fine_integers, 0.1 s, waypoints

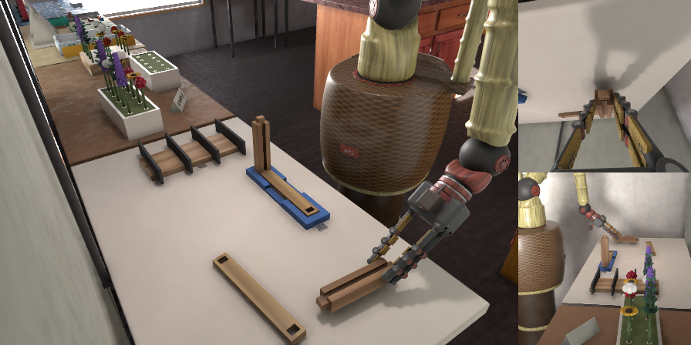R 552 287 53, 71 -27 -65, 36 93 1, 35. Base. Camera 1081 458 628, -60 -57 -56, -66 75 -4
55214,28709,5306,4299,22500,-1803,3511,0,0,0

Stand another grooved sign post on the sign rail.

54376,26636,8306,6595,23219,-797,0,59,75,-5
